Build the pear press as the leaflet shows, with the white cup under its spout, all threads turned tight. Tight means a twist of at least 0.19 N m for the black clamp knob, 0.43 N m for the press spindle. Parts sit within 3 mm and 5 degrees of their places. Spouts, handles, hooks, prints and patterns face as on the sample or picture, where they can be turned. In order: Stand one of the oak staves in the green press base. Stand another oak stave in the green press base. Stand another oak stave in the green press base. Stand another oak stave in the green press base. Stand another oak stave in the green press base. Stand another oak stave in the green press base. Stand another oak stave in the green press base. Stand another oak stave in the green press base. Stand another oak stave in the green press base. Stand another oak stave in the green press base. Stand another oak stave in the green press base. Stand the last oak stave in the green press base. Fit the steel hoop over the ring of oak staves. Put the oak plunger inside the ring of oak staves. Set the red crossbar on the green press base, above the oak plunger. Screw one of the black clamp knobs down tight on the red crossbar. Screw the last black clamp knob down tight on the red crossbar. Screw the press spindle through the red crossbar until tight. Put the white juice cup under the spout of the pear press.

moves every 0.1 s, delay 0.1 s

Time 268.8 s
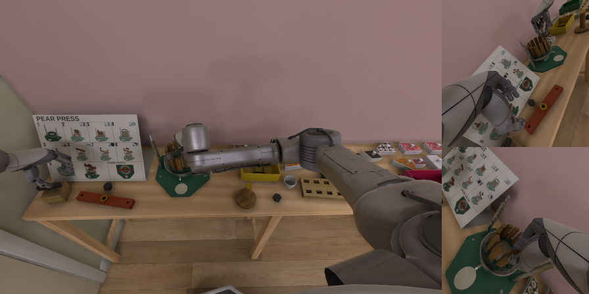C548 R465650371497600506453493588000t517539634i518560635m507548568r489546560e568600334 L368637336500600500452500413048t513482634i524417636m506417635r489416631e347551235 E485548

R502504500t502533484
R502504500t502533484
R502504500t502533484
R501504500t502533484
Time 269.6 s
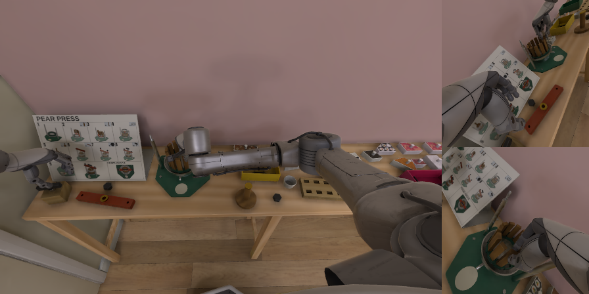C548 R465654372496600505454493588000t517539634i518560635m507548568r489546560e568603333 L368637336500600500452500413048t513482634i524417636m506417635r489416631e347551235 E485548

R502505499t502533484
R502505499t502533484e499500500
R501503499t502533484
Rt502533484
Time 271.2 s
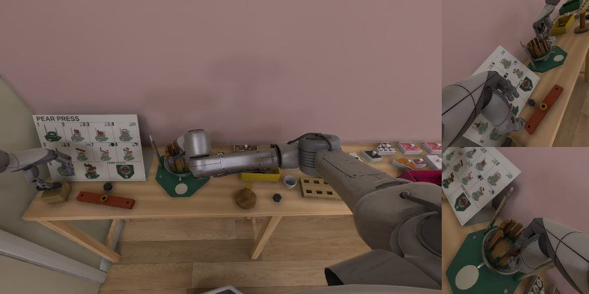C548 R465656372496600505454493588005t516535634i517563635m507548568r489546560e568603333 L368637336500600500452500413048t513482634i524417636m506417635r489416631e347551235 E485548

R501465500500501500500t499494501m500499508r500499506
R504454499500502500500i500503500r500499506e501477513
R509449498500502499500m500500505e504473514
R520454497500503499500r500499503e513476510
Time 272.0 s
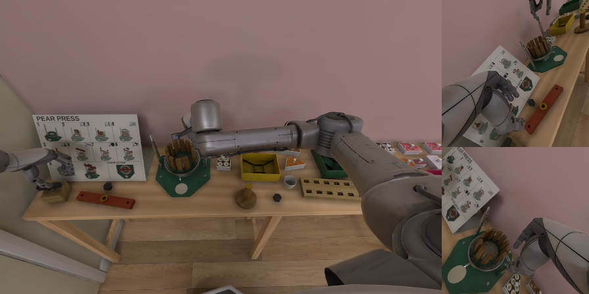C548 R477629371497600506459493591018t515526635i517575635m506547579r489543571e579590338 L369637336500600500452500413048t513482634i524417636m506417635r489416631e347551235 E485548

R558509495500504498500
R557510495500505498500e546495480
R557511494500505498500e545491479
R557511495500505498500
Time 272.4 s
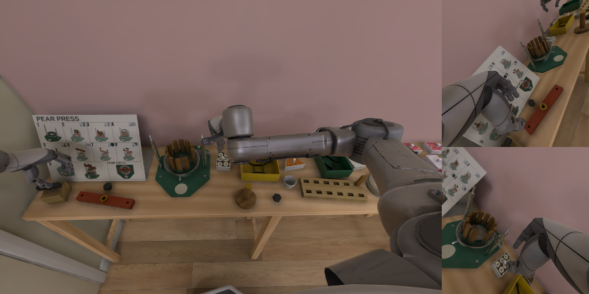C548 R503633369500600507465493593018t515526635i517575635m506547579r489543571e603588328 L368637336500600500452500413048t513482634i524417636m506417635r489416631e347551235 E485548

R558511495500506498500
R557510495500506498500
R556509495500505497500
R556510495500505497500e536481472
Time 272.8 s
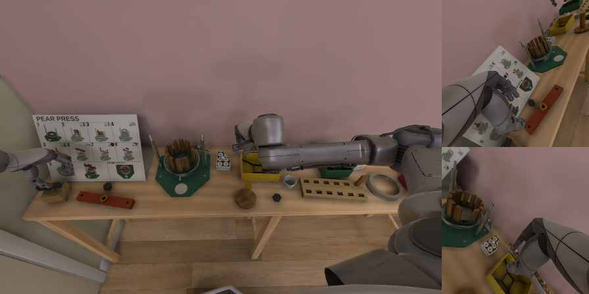C548 R523636367502600507472494596018t515526635i517575635m506547579r489543571e617585319 L368637336500600500452500413048t513482634i524417636m506417635r489416631e346551235 E485548

R556510495500506498500e535478471
R557510495500506498500e532478470
R557510495500506498500e529477470
R557510495500506498500e526475471
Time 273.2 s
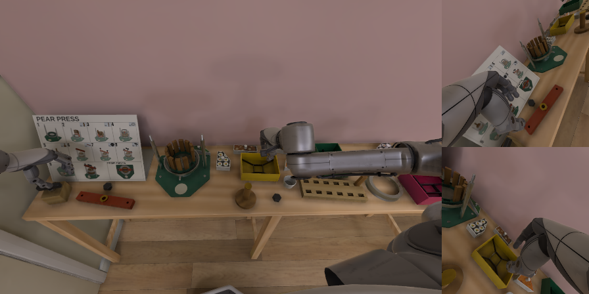C548 R548641366506600507479495598018t515526635i517575635m506547579r489543571e634574303 L368637336500600500452500413048t513482634i524417636m506417635r489416631e346551235 E485548

R556509495501506498500e523473472
R556509495501505498500
R556509495500505498500
R556511494500505498500
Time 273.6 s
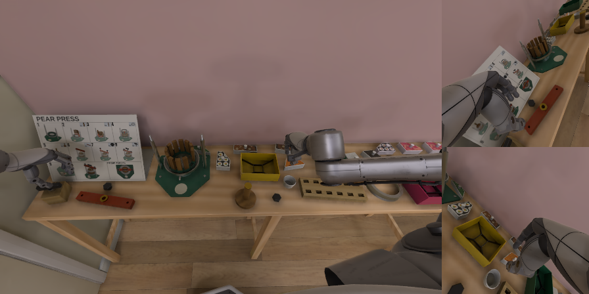C548 R568645364509599507486494599018t515526635i517575635m506547579r489543571e641565295 L368637337500600500452500413048t513482634i524417636m506417635r489416631e346551235 E485548

R556510494500506498500
R556510495501506498500
R556509495501505498500
R556509495500505498500
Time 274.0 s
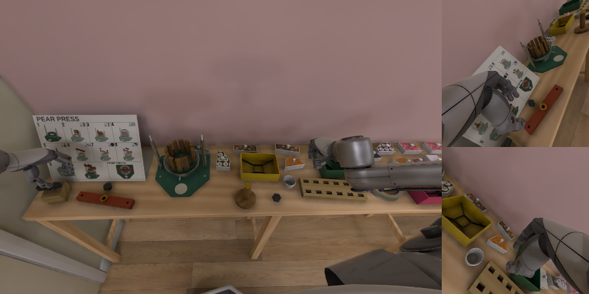C548 R592649362512599506494494600018t515526635i517575635m506547579r489543571e646555285 L368637337500600500452500413048t513482634i524417636m506417635r489416631e346551236 E485548

R556509495500505498500
R556510495501504498500
R556510494501504498500e502486492
R556510494500504499500
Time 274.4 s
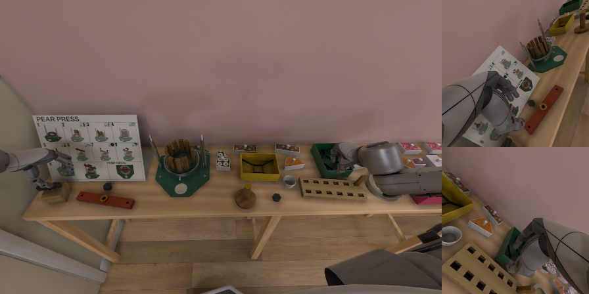C548 R617654361515599506500494600018t515526635i517575635m506547579r489543571e648546278 L368637337500600500452500413048t513482634i524417636m506417635r489416631e346551236 E485548

R555509495500504499500
R552509495500503499500
R546508495501502499500
R534509496501502499500
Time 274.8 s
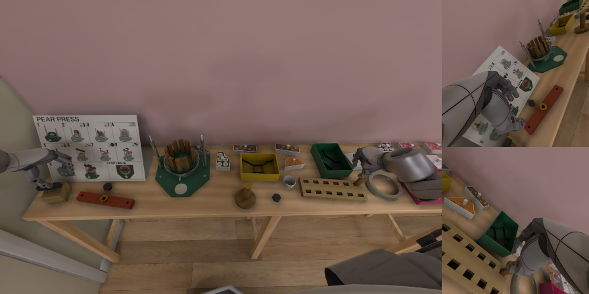C548 R637658359516599505505494600018t515526635i517575635m506547579r489543571e649545276 L368637337500600500452500413048t513482634i524417636m506417635r489416631e346551236 E485548

R518510496
R506508498
R501504499
R500501499
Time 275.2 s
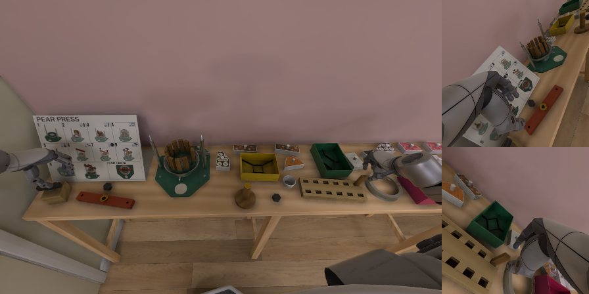C548 R646662358517598505507493600018t515526635i517575635m506547579r489543571e649549274 L368637337500600500452500413048t513482634i524417636m506417635r489416631e346551236 E485548

hold
hold
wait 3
R498499499
hold
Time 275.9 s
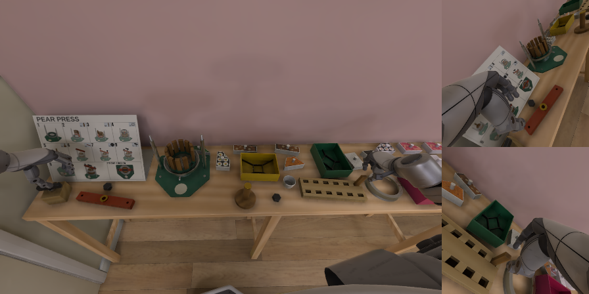C548 R646662358517598506507493600018t515526635i517575635m506547579r489543571e650549274 L368637337500600500452500413048t513482634i524417636m506417635r489416631e346551236 E485548

hold
R500498498
hold
R500499498t500503500
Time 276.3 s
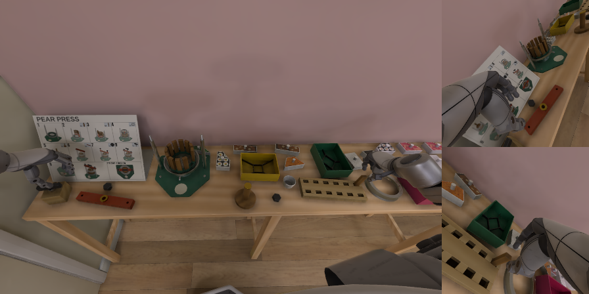C548 R646662358517598506507493600018t515526635i517575635m506547579r489543571e650549274 L368637337500600500452500413048t513482634i524417636m506417635r489416631e346551236 E485548

R500503499t501506500i499497501
R500506499t501506500
R500510499500499499500t501505500i500495500
R500512499t501505500i501493500
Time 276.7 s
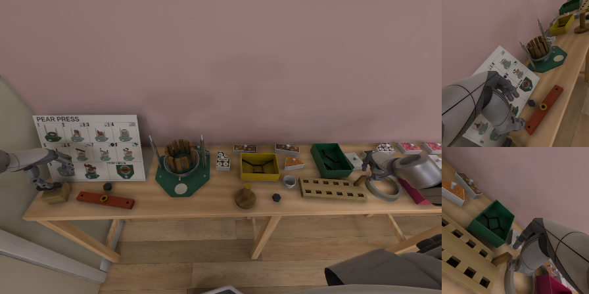C548 R646664358517598505506493600012t515532635i516573636m506547579r489543571e650552274 L368637337500600500452500413048t513482634i524417636m506417635r489416631e346551236 E485548

R500512498t501505500i501493500
R500508498t501505500i500493500
Rt501505500i500493500m500500501
R500500499t501505500i501493500
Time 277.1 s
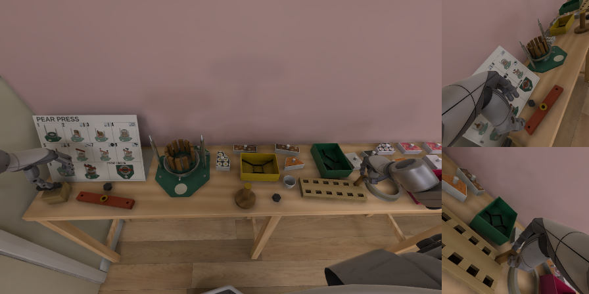C548 R646669358518598506506493600002t516538635i517565636m506547580r489543571e650556273 L368637337500600500452500413048t513482634i524417636m506417635r489416631e346551236 E485548

Rt500506498i501492497
Rt502519492i504480491m500500497r500501498
Rt504531485i506470484r500500497
R500498499t504534483i506467482m501500496r500500497
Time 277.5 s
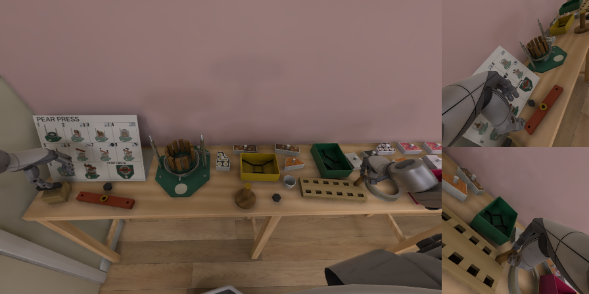C548 R646669358518598506506493600000t517539634i518562636m506547580r489544571e650556273 L368637337500600500452500413048t513482634i524417636m506417635r489416631e346551236 E485548

R500492498t504534484m501500497r500500497
R499485498t504533484m500500497r500500497
R497480499t504533484m500500497r500500497
R492479499500499500500t504533484m500500497r500500497
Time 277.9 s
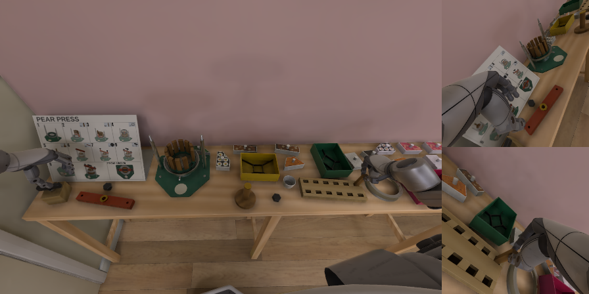C548 R646665358518598506506493600000t517540634i518561635m507547575r489544566e650551274 L368637337500600500452500413048t513482634i524417636m506417635r489416631e346551236 E485548

R478479500500498500500t504533484m500500497r500501497
R463481500500496500500t504533484m500500497r500501497
R451483500500494500500t504533484m500500497
R446483500500493500500t504533484m500500497r500501498
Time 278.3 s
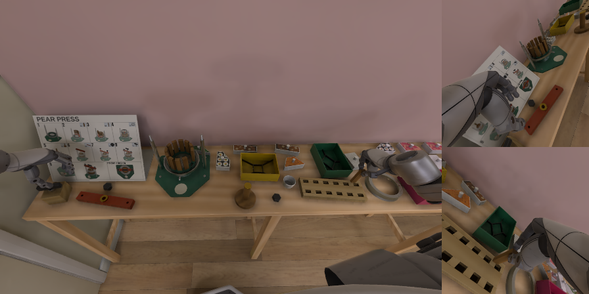C548 R635658359518598506502493600000t517540634i518561635m507547571r489545562e649545276 L368637337500600500452500413048t513482634i524417636m506417635r489416631e346551236 E485548

R444483500500492500500t504533484m500501498
R443482501500491500500t504533484m500501498r500501499
R443483500500490501500t504533484m500501499r500501499e497505510
R443483501500490501500t504533484e497506512
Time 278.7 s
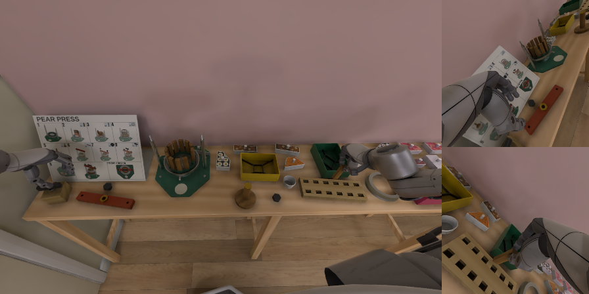C548 R612651359518598508490493599000t517540634i518561635m507548568r489546561e648545279 L368637337500600500452500413048t513482634i524417636m506417635r489416631e346551236 E485548

R443483501500489500500t504533484
R442483501500489500500t504533484
R443482500500488500500t504533484
R443483500500488501500t504533484
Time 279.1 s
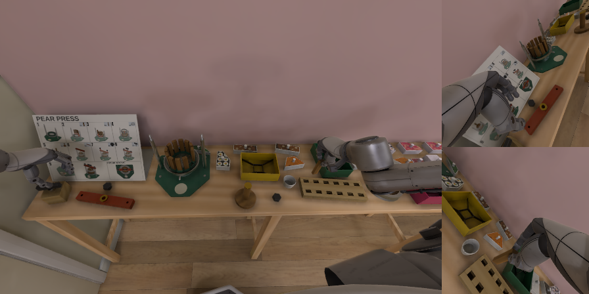C548 R592644360516598511477493597000t517540634i518561635m507548568r489546560e647548283 L368637337500600500452500413048t513482634i524417636m506417635r489416631e346551236 E485548

R444484501500488501500t504533484
R444486502500488500500t504533484
R443488504500487500500t504533484
R442490504500487501500t504533484e480528533
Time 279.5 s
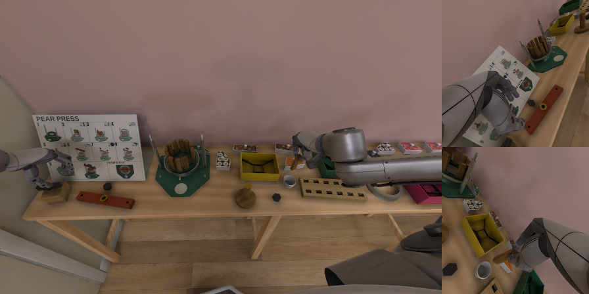C548 R566638361514598513459493591000t517540634i518561635m507548568r489546560e642560294 L368637337500600500452500413048t513482634i524417636m506417635r489416631e346551236 E485548

R442491505500487501500t504533484e476525536
R442493506500488500500t504533484
R442495507500488500500t504533484
R442497508500488500500t504533484
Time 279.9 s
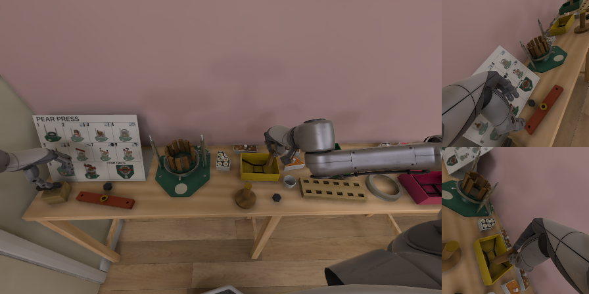C548 R542635364512598515443494582000t517540634i518561635m507548568r489546560e631571309 L368637337500600500452500413048t513482634i524417636m506417635r489416631e346551235 E485548

R443498509500488501500t504533484
R443499509500488501500t504533484e460518535
R443499508501488501500t504533484e457514534
R443498509501489501500t504533484
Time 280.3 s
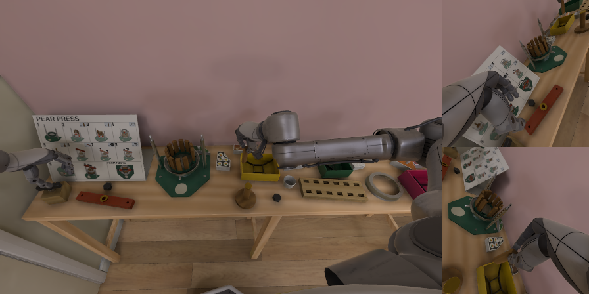C548 R518635368509598517430494571000t517540634i518561635m507548568r489546560e616578323 L368637336500600500452500413048t513482634i524417636m506417635r489416631e346551235 E485548

R443499509500490501500t504533484
R443499509500490500500t504533484
R443499508501490500500t504533484
R443500509501491501500t504533484
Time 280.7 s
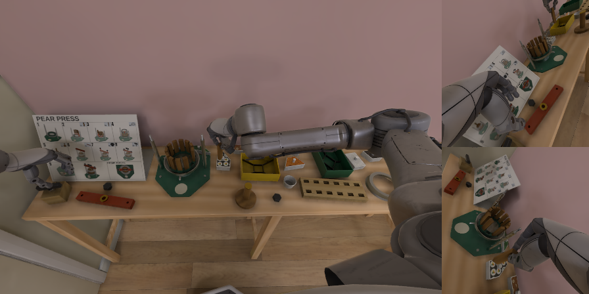C548 R497635371507598518421494562000t517540634i518561635m507548568r489546560e601582332 L368637336500600500452500413048t513482634i524417636m506417635r489416631e347551235 E485548

R446506508500493501500t504533484e451506518
R452514508500493501500t504533484
R466525505500494501500t504533484
R482532503501496501500t504533484
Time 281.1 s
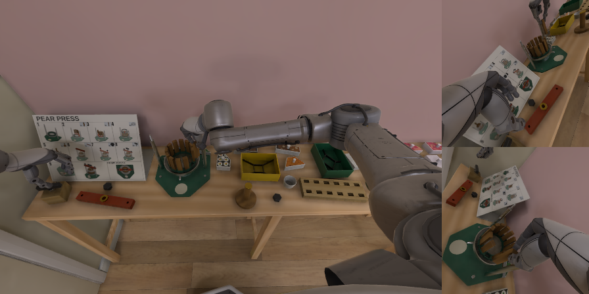C548 R472639375505598518414495551000t517540634i518561635m507548568r489546560e579586339 L368637336500600500452500413048t513482634i524417636m506417635r489416631e347550235 E485548

R495528501501498501500t504533484
R501519500t504533484
R503510499t504533484
R503505499t504533484
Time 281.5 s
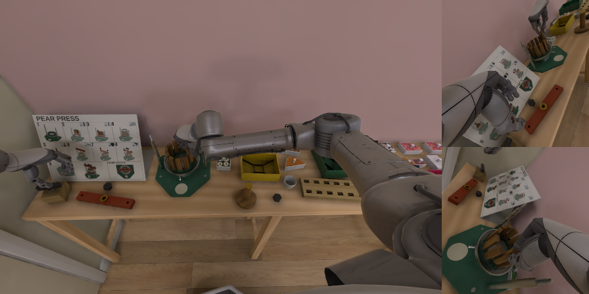C549 R469648376504598519413494548000t517540634i518561635m507548568r489546560e576591338 L368637336500600500452500413048t513482634i524417636m506417635r489416631e347550235 E485548

Rt504533484
Rt504533484
Rt504533484
Rt504533484
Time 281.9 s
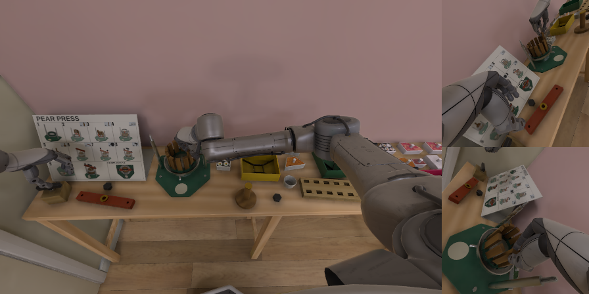C548 R469650376503598519413494549000t517540634i518561635m507548568r489546560e576592337 L368637336500600500452500413048t513482634i524417636m506417635r489416631e347550235 E485548

Rt504533484
Rt504533484i506468483
R502499499t504533484
Rt504533484
Rt504533484
R502499499t504533484
Rt504533484
Rt504533484
Rt504533484
Rt504533484
Rt505533484
Rt505533484
Rt505533484
Rt505533484
Rt505533484
R501501500t505533484
R502502501500501500500t505533484
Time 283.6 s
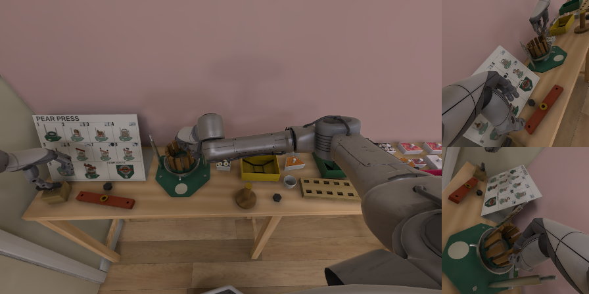C548 R469650376503598519413494549000t517540634i518561635m507548568r489546560e577592337 L368637336500600500452500413048t513482634i524417636m506417635r489416631e347550235 E485548

R502504500t505533484
R502504500t505533484
R501505499501500501500t505533484
R501505499t505533484
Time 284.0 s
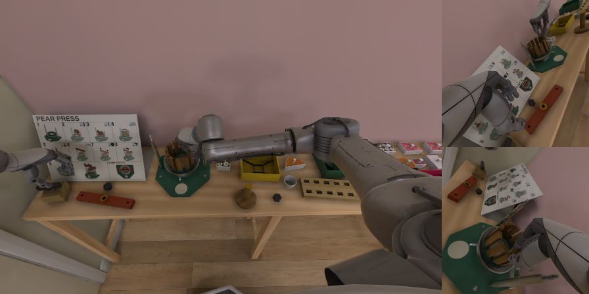C548 R470651377504598519413494549000t517540634i518561635m507548568r489546560e577594337 L368637336500600500452500413048t513482634i524417636m506417635r489416631e347550235 E485548

R501505499t505533484
R501504499500500500500t505533484
R501504499t505533484
R501505499t505533484
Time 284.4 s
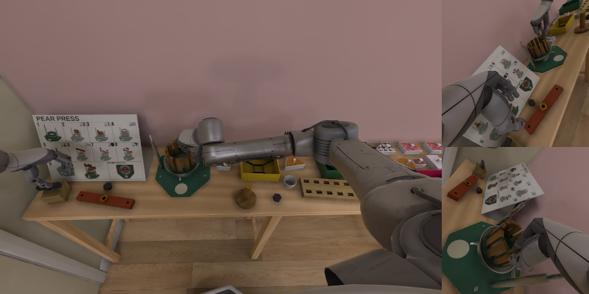C548 R469654377503598519413493549000t517540634i518561635m507548568r489546560e576595336 L368637336500600500452500413048t513482634i524417636m506417635r489416631e347550235 E485548

R502505499t505533484
R502505499t505533484
R501503499t505533484
R501501499t505533484
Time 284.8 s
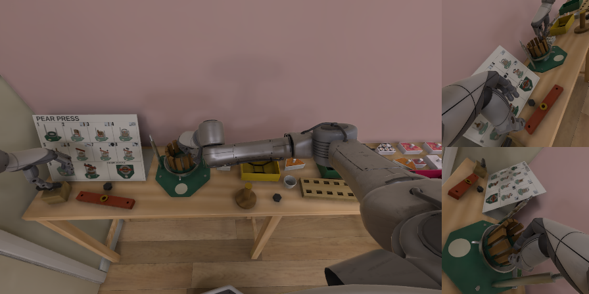C548 R470656377503598520413493549000t517540634i518561635m507548568r489546560e576596335 L368637336500600500452500413048t513482634i524417636m506417635r489416631e347550235 E485548

Rt505533484
Rt505533484
Rt505533484
Rt502517493i502483493
Rt500499500i500499500
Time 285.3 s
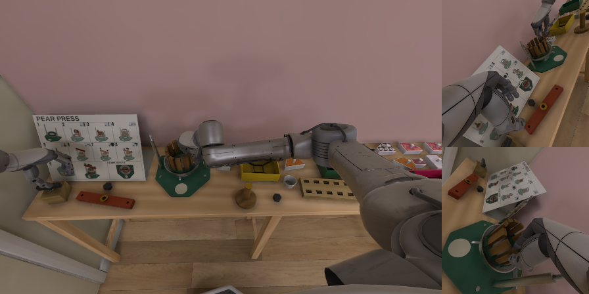C548 R469656377503598520413493549000t517540634i518561635m507548568r489546560e576596335 L368637336500600500452500413048t513482634i524417636m506417635r489416631e347551235 E485548

R502500499i501500500
Ri500501500
Rt500501500
R501499499t500500499i500501500
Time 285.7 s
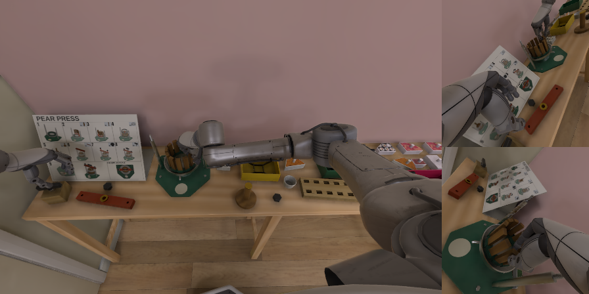C548 R470656377503598519413493549002t516538634i517564636m507548568r489546560e576596335 L368637336500600500452500413048t513482634i524417636m506417635r489416631e347551235 E485548

R501495499t500496499i500504499m500500501r500500501
R501489499t498491500i499509499m500500502r500498505
R503477499500501500500t498489500i499511499m500499507r500497507e502483508
R505463498500502500500t499493500i499507500m500499505r500497507
